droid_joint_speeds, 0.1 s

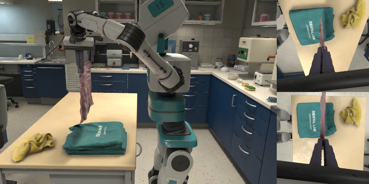R joints 125 29 -91 71 -57 102 -31, 484 -120 1265, 4 25 -97, 99 -15 0, 7. L joints 138 35 -115 79 140 -86 137, 484 135 1247, 6 -36 -93, 99 10 3, 3. Torso joints 399. Base. Camera 222 1250 1442, -2 -96 -26, -100 2 2

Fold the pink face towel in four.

[-0.08, -0.32, 0.09, -0.02, 0.03, -0.11, 0.01, 0.94, 0.05, 0.18, -0.02, -0.04, -0.17, -0.36, -0.31, 1.00, 0.002, 0.000, 0.000, 0.00]
